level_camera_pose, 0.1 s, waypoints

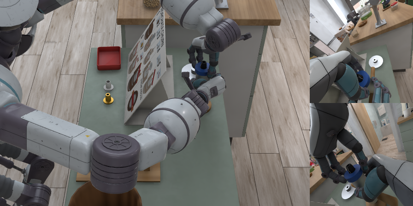R 181 1114 1271, -23 49 84, 96 -1 27, 41, tips 23 26 153, 30 87 154, 6 88 154. L 179 1058 1275, 0 100 -1, 47 0 -88, 55, tips 23 -18 153, 31 -94 155, 5 -93 154. Base. Camera 2013, 0 70 72, 100 0 0
R545779568477549584596499527041t500500500i500500500m500500500 L545764569500600499547500412055t500500500i500500500m500500500 B500500500

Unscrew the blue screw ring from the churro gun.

R545781568476549584596500527026t504550480i499467488m500482494 L545765569500600499500499400069t499505499i499491499m501489500
